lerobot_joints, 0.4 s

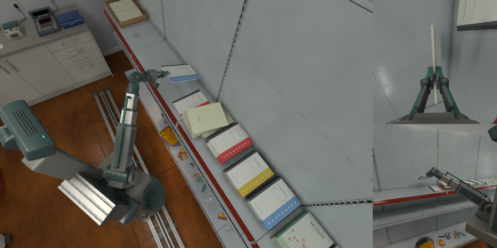R joints -23 118 75 75 -50 -67 -44, 737 122 228, 85 -41 -34, -30 15 -94, 4. Torso joints 679. Base. Camera 93 -460 1115, 39 25 -89, 55 -83 1
{"j1.pos": -23.4, "j2.pos": 118.0, "j3.pos": 74.8, "j4.pos": 74.8, "j5.pos": -50.3, "j6.pos": -67.2, "j7.pos": -43.6, "grip.pos": 4, "t1.pos": 679.2, "forward.pos": 0.0, "left.pos": 0.0, "turn_left.pos": 0.0}

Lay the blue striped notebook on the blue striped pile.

{"j1.pos": -9.6, "j2.pos": 125.8, "j3.pos": 52.8, "j4.pos": 52.8, "j5.pos": -35.5, "j6.pos": -67.3, "j7.pos": -59.4, "grip.pos": 0, "t1.pos": 679.2, "forward.pos": 0.0, "left.pos": 0.1, "turn_left.pos": 0.0}
